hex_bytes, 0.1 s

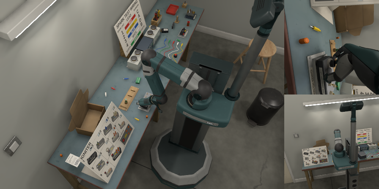R 6 1570 1018, -4 85 53, -100 0 -7, 19, tips 16 21 107, 18 65 107, 7 44 74. Base. Camera 1614, 0 82 57, 100 0 0

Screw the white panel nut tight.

800800800800800800FC880682A7F38077D77EA800800800800800800
